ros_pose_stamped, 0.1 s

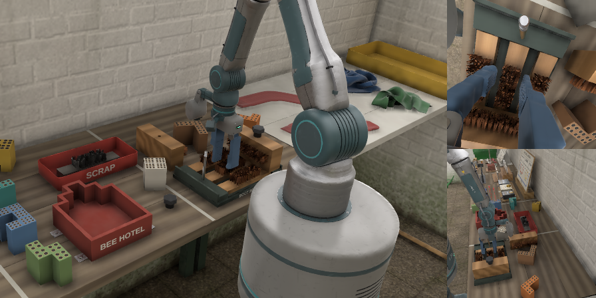R 415 -46 68, 0 0 -100, 100 8 0, 46. Base. Camera -560 900 843, 62 -62 -48, -66 -75 11
pose: {position: {x: 0.4150, y: -0.0458, z: 0.0677}, orientation: {x: -0.679, y: -0.734, z: 0.000, w: 0.000}}
gripper: {position: 0.0460}
base: {forward: 0.0000, left: 0.0000, turn_left: 0.000}

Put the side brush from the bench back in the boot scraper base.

pose: {position: {x: 0.4346, y: -0.0329, z: 0.1083}, orientation: {x: -0.611, y: -0.791, z: 0.000, w: 0.000}}
gripper: {position: 0.0455}
base: {forward: 0.0000, left: 0.0001, turn_left: 0.000}
